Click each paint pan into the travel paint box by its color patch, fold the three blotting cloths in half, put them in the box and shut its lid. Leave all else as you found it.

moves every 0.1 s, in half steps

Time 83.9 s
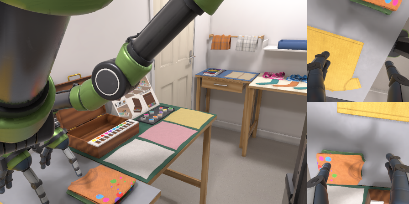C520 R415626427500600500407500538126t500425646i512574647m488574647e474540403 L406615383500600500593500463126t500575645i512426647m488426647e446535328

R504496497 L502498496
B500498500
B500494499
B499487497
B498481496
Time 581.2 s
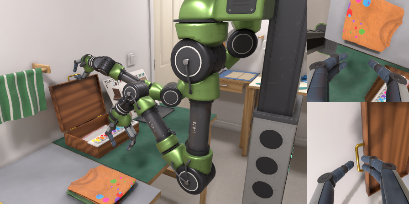C520 R392574568428553546544585471017t500482645i512516647m488516647e519591521 L464622459500600500405500531049t500534645i512468646m488467647e531624413

R493504507
R493506507
R493506507
R493506507
R493504507
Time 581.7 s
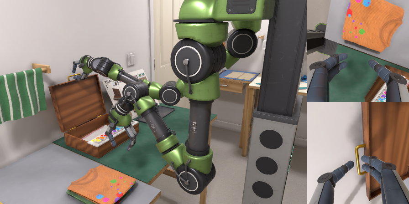C520 R391575569429553546544585471017t500482645i512516647m488516647e518589522 L464622459500600500405500531049t500534645i512468646m488467647e531624413

R494504505
R496502504
R497502503
R499502501
Ri500501500m500501500
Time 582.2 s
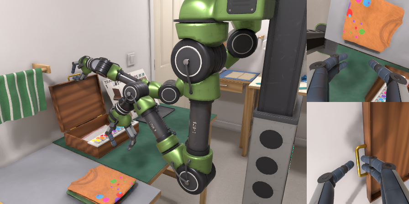C520 R389576570428553546544585471016t500482645i512516647m488516647e517588522 L464622458500600500405500531049t500534645i512468646m488467647e531624413

hold
R503498500i500502500
hold
Ri500503501m500502500
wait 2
R503500500m500502501
Rt500505500i500497501m500497501
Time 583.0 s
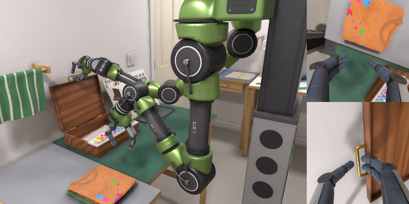C520 R389576570428553546544585471017t500482645i512516646m488516646e517588522 L464622459500600500405500531049t500534645i512468646m488467647e531624413

Ri500496500
Rt500505500i500495500m500495500
Rt500505500i500494500m500494500
Rt500505500i500495500m500494500
Rt500499500i500499500m500495500
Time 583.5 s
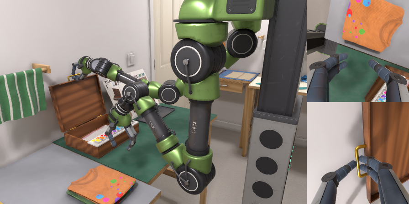C520 R389576570429553546544585470005t500489646i512511647m488511648e517588522 L464622459500600500405500531049t500534645i512468646m488467647e531624413

Rt500503498i500497498m500497498
Rt500507497i500494497m500495497
Rt500511495i500491496m500492496
hold
hold
R503498500
hold
R503500500m500491496
R503500500
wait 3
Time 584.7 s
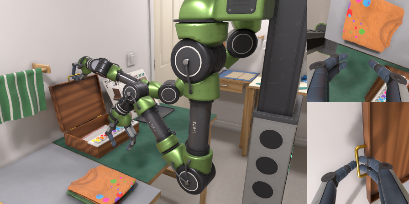C520 R389576570428553546544585471003t500490645i512510646m488510646e517588522 L464622459500600500405500531049t500534645i512468646m488467647e531624413

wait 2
R506498497
R512496495501502501500
R517494489503502503500
R525494485505500506500
R530492483505500509500
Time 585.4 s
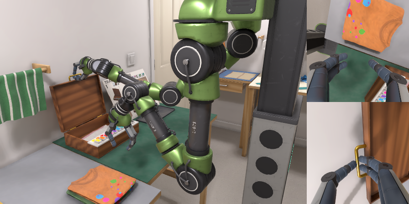C520 R391576569428551547542586472003t500489645i512510646m488510646e519590521 L464622459500600500405500531049t500534645i512468646m488467647e531624413

R538492479507500510500
R542492475508500512500
R545494472509500513500
R549496471509500516500
R552496468509500516500
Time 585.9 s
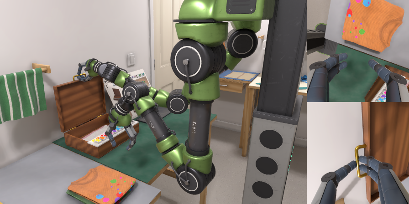C520 R399575564424541550534591477003t500490645i512510646m488510646e526599518 L464622458500600500405500531049t500534645i512468646m488467647e531624413

R554498467508500512500
R554500467
R554500467501500501500
R552502468499500499500
R552504468496500496500
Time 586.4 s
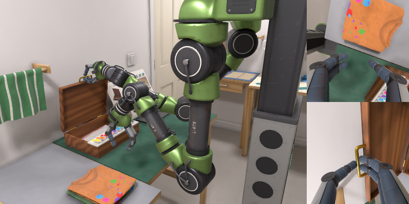C520 R408575557422537551531593479003t500490644i512511647m488510647e535607514 L464622459500600500405500531049t500534645i512468646m488467647e531624413

R551506469495500494500
R549506471496500493500
R546506473497500494500t500507498i500490496
R541508476497500494500
R536506480
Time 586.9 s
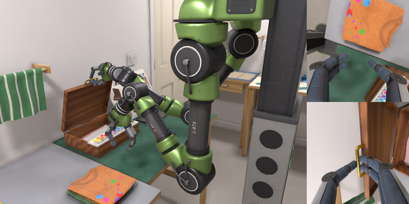C520 R417577551424542549535591477003t500491644i512511647m488511647e542611512 L464622458500600500405500531049t500534645i512468646m488467647e531624413

R529504484497500497500
R522502488
R513502493499502499500
hold
hold
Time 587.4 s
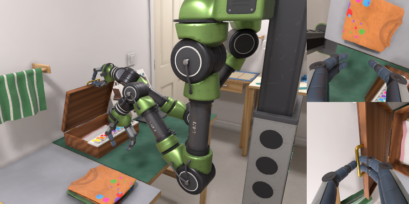C520 R421579549425544549536590476003t500491645i512511647m488511647e545613511 L464622459500600500405500531049t500534645i512468646m488467647e531624413

hold
R509500497500498500500
R513504496499498499500
R522508491
R529512487497500497500
R536518483496500496500
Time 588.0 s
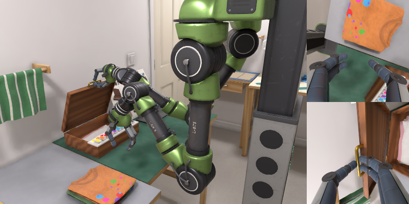C520 R423580547425545548537590475003t500490645i512511647m488510647e547614510 L464622458500600500405500531049t500534645i512468646m488467647e531624413

R540524479496500493500
R543528476496500493500
R548532475496500493500
R548536475495500491500
R546538476495500491500
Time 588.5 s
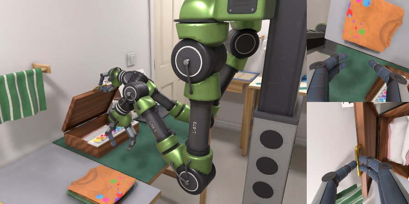C520 R432585542427549547541587473003t500490645i512510647m488510646e554617508 L464622458500600500405500531049t500534645i512468646m488467647e531624413

R545540478495500491500
R542542477495502491500
R537542482496502493500
R532538484496502493500
R526532490
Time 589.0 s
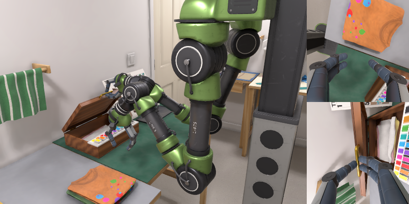C520 R440592536429554545545584470002t500490645i512510647m488510646e562620507 L464622458500600500405500531049t500534645i512468646m488467647e531624413

R517526495497500494500
R510518499
R506512503
hold
hold
